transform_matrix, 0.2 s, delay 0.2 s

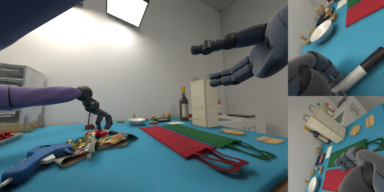R 503 -18 224, 47 88 -7, 79 -45 -40, 83, tips 17 -11 104, 26 92 107, 7 92 107. L 661 418 16, -1 2 -100, -98 19 1, 13, tips 17 -25 105, 26 -53 106, 7 -53 106. Camera 271 34 145, 92 37 8, 38 -93 0
right matrix: 0.386 0.795 0.469 0.503 -0.134 -0.454 0.881 -0.018 0.913 -0.403 -0.069 0.224; gripper: 0.083; thumb: 0.017 -0.011 0.104; index: 0.026 0.092 0.107; middle: 0.007 0.092 0.107
left matrix: -0.194 -0.981 -0.011 0.661 -0.981 0.194 0.015 0.418 -0.013 0.014 -1.000 0.016; gripper: 0.013; thumb: 0.017 -0.025 0.105; index: 0.026 -0.053 0.106; middle: 0.007 -0.053 0.106

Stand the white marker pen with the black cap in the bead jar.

right matrix: 0.385 0.795 0.469 0.503 -0.135 -0.454 0.881 -0.018 0.913 -0.402 -0.068 0.224
left matrix: -0.190 -0.982 -0.013 0.666 -0.982 0.189 0.028 0.413 -0.025 0.018 -1.000 0.054; gripper: 0.000; thumb: 0.019 -0.041 0.100; index: 0.026 -0.042 0.101; middle: 0.007 -0.047 0.104
